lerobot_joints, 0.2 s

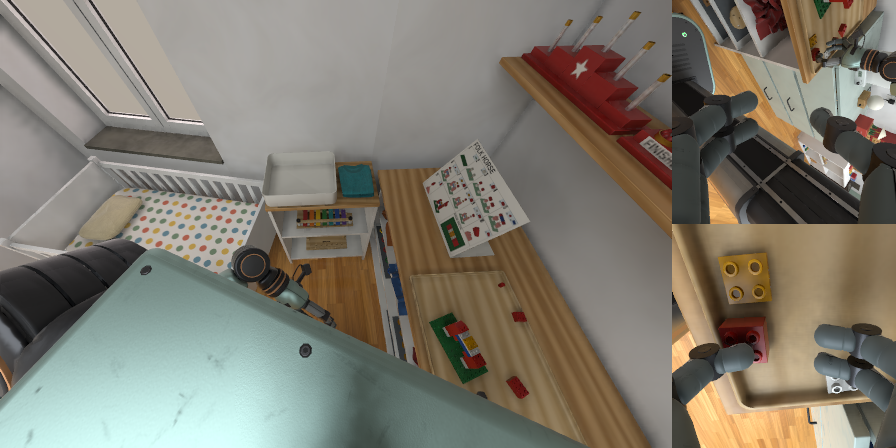R joints -47 29 105 23 -57 77, 134 -364 25, 0 1 -100, 36 -93 0, 40, tips 0 -29 128, 12 28 130, -12 29 131. L joints -38 15 139 59 -94 103, 191 94 272, -10 -72 -68, -3 -68 73, 39, tips 0 29 146, 12 -28 147, -12 -28 147. Torso joints 920. Base. Camera 113 28 868, 50 21 -84, 39 -92 0
{"right_j1.pos": -46.9, "right_j2.pos": 28.6, "right_j3.pos": 105.2, "right_j4.pos": 23.3, "right_j5.pos": -56.6, "right_j6.pos": 77.3, "right_grip.pos": 32, "right_thumb_x.pos": 0.0, "right_thumb_y.pos": -28.9, "right_thumb_z.pos": 127.7, "right_index_x.pos": 11.5, "right_index_y.pos": 28.1, "right_index_z.pos": 130.1, "right_middle_x.pos": -11.5, "right_middle_y.pos": 28.7, "right_middle_z.pos": 130.9, "left_j1.pos": -37.9, "left_j2.pos": 14.6, "left_j3.pos": 139.0, "left_j4.pos": 58.6, "left_j5.pos": -94.2, "left_j6.pos": 103.0, "left_grip.pos": 31, "left_thumb_x.pos": 0.0, "left_thumb_y.pos": 29.0, "left_thumb_z.pos": 145.6, "left_index_x.pos": 11.5, "left_index_y.pos": -27.6, "left_index_z.pos": 146.6, "left_middle_x.pos": -11.5, "left_middle_y.pos": -27.6, "left_middle_z.pos": 146.6, "t1.pos": 920.0, "forward.pos": 0.0, "left.pos": 0.0, "turn_left.pos": 0.0}

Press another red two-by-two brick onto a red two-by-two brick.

{"right_j1.pos": -46.2, "right_j2.pos": 29.0, "right_j3.pos": 104.3, "right_j4.pos": 23.9, "right_j5.pos": -56.4, "right_j6.pos": 77.0, "right_grip.pos": 33, "right_thumb_x.pos": 0.0, "right_thumb_y.pos": -30.3, "right_thumb_z.pos": 129.1, "right_index_x.pos": 11.5, "right_index_y.pos": 27.9, "right_index_z.pos": 130.0, "right_middle_x.pos": -11.5, "right_middle_y.pos": 28.6, "right_middle_z.pos": 131.0, "left_j1.pos": -37.8, "left_j2.pos": 14.2, "left_j3.pos": 139.0, "left_j4.pos": 58.4, "left_j5.pos": -94.5, "left_j6.pos": 102.9, "left_grip.pos": 31, "left_thumb_x.pos": 0.0, "left_thumb_y.pos": 28.9, "left_thumb_z.pos": 145.9, "left_index_x.pos": 11.5, "left_index_y.pos": -28.0, "left_index_z.pos": 145.8, "left_middle_x.pos": -11.5, "left_middle_y.pos": -28.0, "left_middle_z.pos": 145.8, "t1.pos": 919.7, "forward.pos": 0.0, "left.pos": 0.1, "turn_left.pos": 0.0}
